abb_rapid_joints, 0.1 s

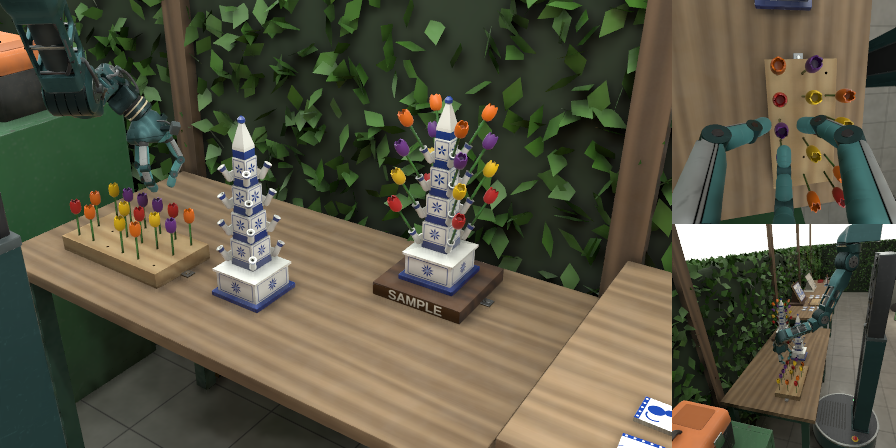R joints -41 22 62 -43 -85 -110, 429 185 163, -13 -23 -96, -86 50 -1, 36, tips 0 -26 152, 23 13 152, -23 13 153. Torso joints 834. Base. Camera -561 -1070 836, 71 54 -45, 60 -80 -1
MoveAbsJ [-40.9,22.4,61.8,-43.2,-84.8,-110.0], vmax, fine, tool0;
g_MoveTo 35.7;
Set_thumb [0.0,-26.2,152.4];
Set_index [22.8,13.2,152.4];
Set_middle [-22.5,13.0,152.7];
Set_torso [833.5];
Set_base [0.0,0.0,0.0];

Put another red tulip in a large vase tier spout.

MoveAbsJ [-48.7,21.6,62.8,-41.8,-86.0,-102.1], vmax, fine, tool0;
g_MoveTo 35.9;
Set_index [23.1,13.0,152.3];
Set_middle [-23.0,13.2,152.6];
Set_base [0.2,0.0,0.0];
